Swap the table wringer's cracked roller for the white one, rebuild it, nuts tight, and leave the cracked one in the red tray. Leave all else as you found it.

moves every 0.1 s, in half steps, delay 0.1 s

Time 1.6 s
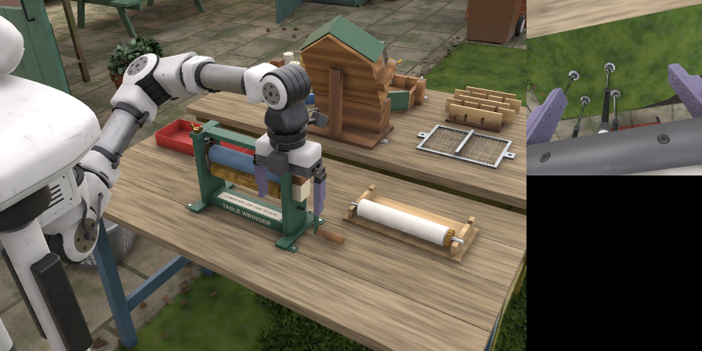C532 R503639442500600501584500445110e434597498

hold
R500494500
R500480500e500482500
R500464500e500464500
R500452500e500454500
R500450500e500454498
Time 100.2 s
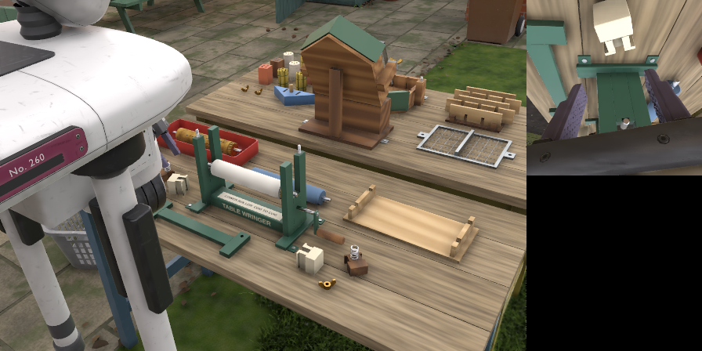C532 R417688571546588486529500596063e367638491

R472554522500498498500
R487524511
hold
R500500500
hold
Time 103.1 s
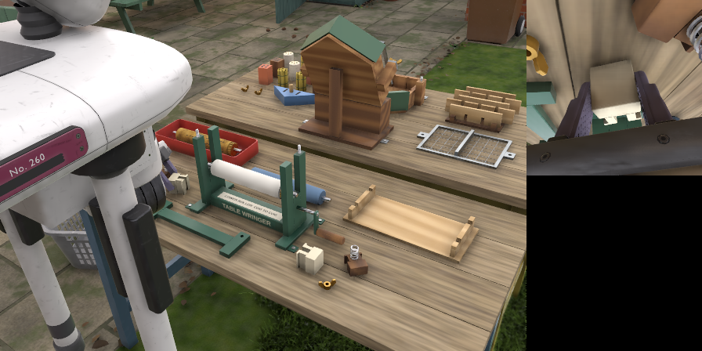C532 R417709574548587487528499596043e373649493

R508404499500508500500
R512386501500512500500
R512374501500516500500
R516368499500520500500
R524370498498522500500
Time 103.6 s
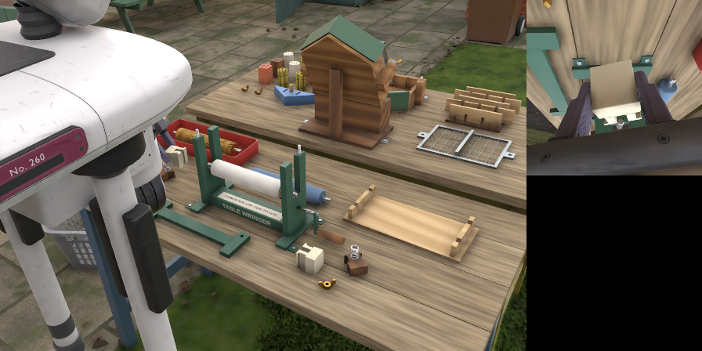C532 R419682574546587483536499593043e371636496

R537376491498524498500
R549384481500522498500
R568402467500520500500e515438511
R583426458500518500500e513446509
R579460457500512500500
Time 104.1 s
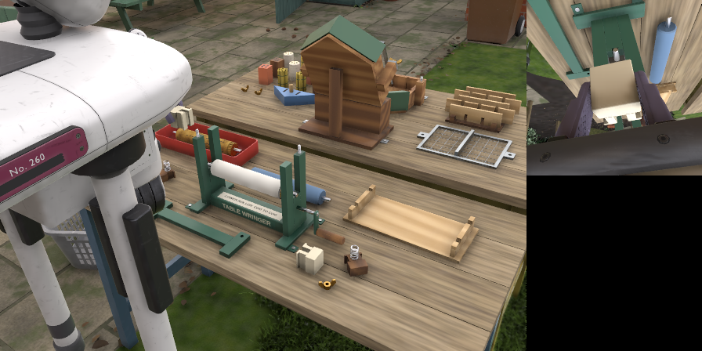C532 R431650569542587474554499584043e376618501

R562488466
R533500480498502498500
hold
R500500500
hold
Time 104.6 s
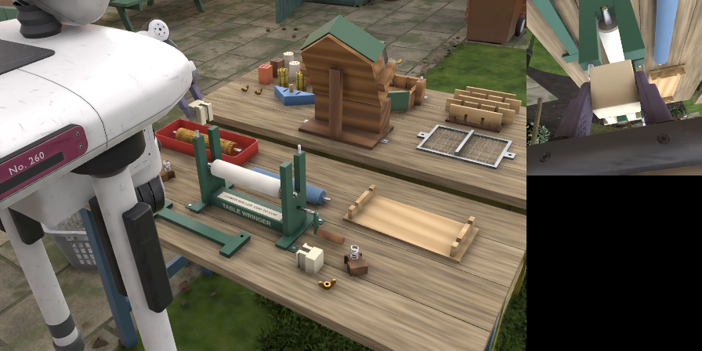C532 R444645562540587471559499581043e378615502

R500504500
R500520502500498500500
R500538502
R500538500
R500530500
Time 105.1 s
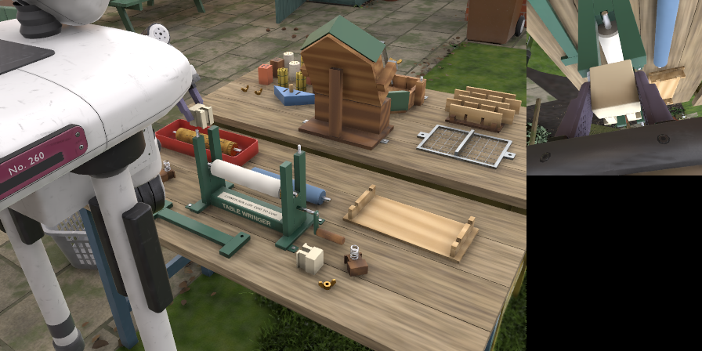C532 R444649562541587472558499581043e377618502

R500524500
R500528500
R500540502
R500552502
R500554502500498500500
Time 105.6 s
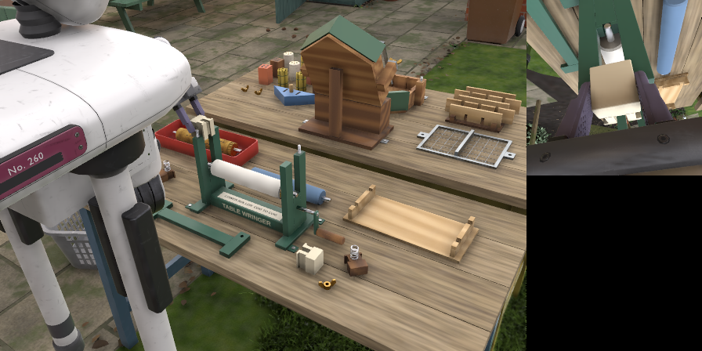C532 R444658562541587471558500581043e376622501

R500556502
R500556502
R500556502
R500548502
R500540502
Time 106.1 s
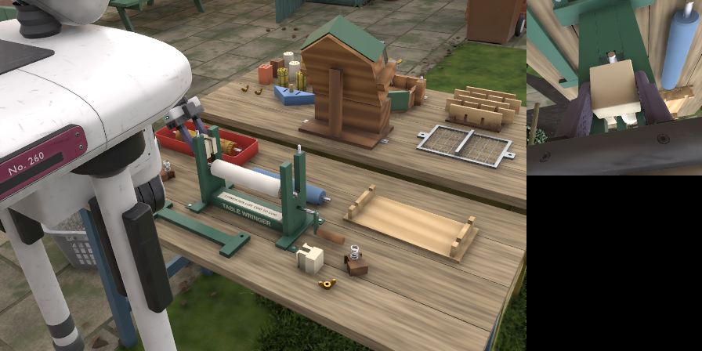C532 R444673562541587472558500582043e376630501

R500530502
R500522502
R500512502
hold
hold
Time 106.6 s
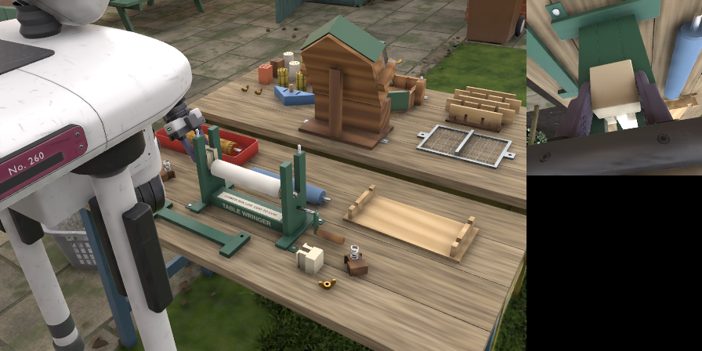C532 R444680562541587472558500582043e376634500

R500500502500500500521
hold
hold
hold
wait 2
R498494502
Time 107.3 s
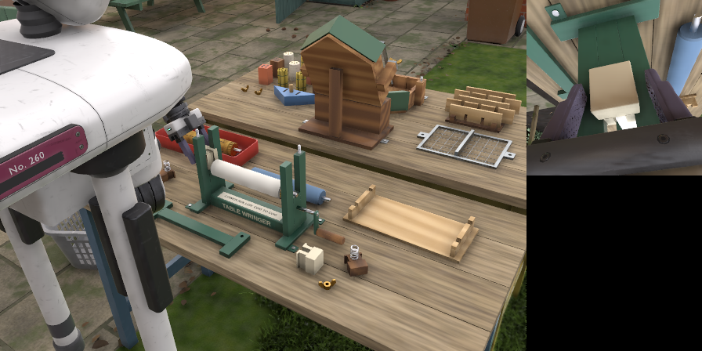C532 R444680563541587472558500582064e376634500

R487470509
R477440514500500502500
R478410504504500504500
R487390483505500508500
R505394452509500513500e472426476
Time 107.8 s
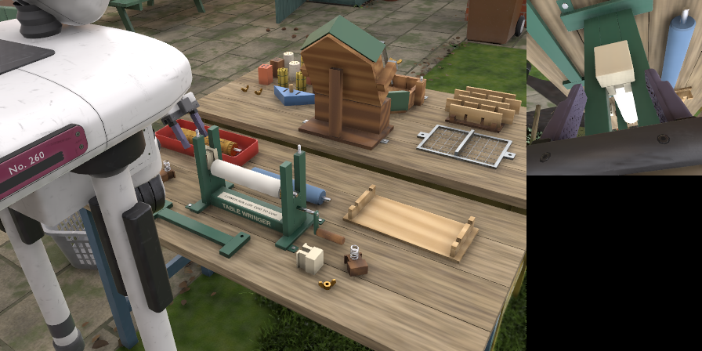C532 R440665564539588473558499582064e376627501

R525410424511502517500e468434470
R541438405513500519500e470446468
R551462395515500519500e476450470
R558492390515500521500e487458479
R562508392514500523500e503454492
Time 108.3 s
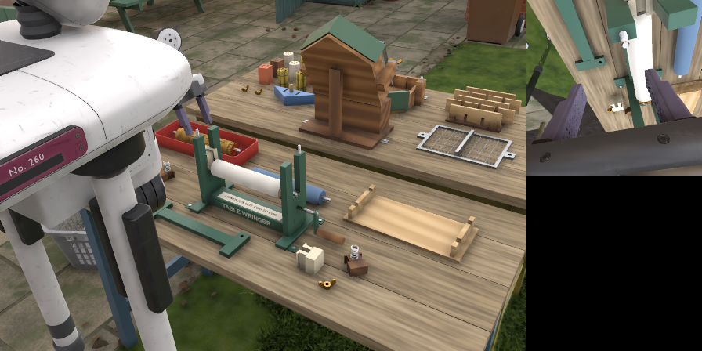C532 R449648541523596485558499581064e368611493

R565524394514500523500
R569534399514502523500
R569544405516502525500
R570552409518500525500
R574558415518500523500
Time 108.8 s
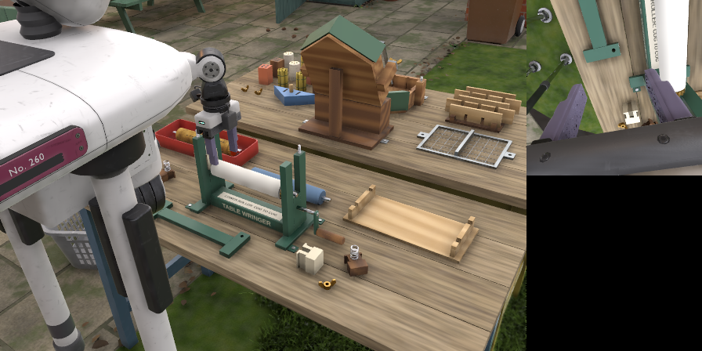C532 R467656514500600500558500581064e376598497

R576560419516500523500e631498577
R577564425516500523500e655516577
R579568429516500523500e678512562
R581568435516500523500
R587566438515500521500
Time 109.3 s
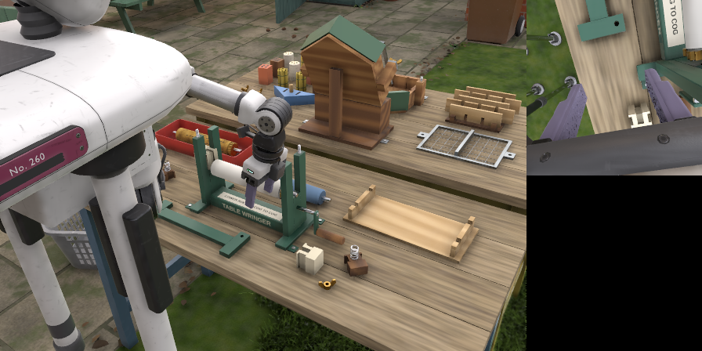C532 R488674494478596517558499581064e414595514

R590568442515500519500
R592570446513500519500e684534479
R596568452511502517500
R595564458511502513500
R581552465508502507500
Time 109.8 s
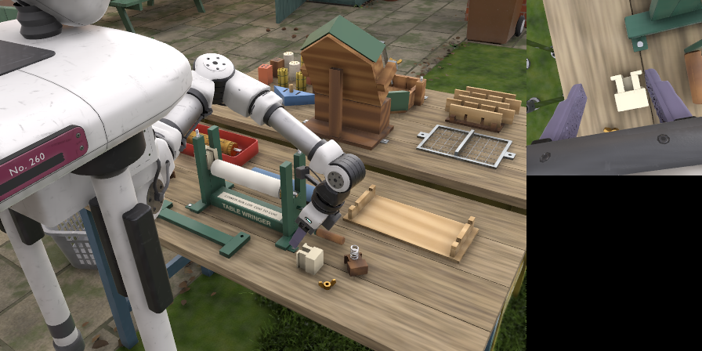C532 R513692480461588528558500581064e464603513

R562536476
R535518488
hold
hold
R500500500500500500500
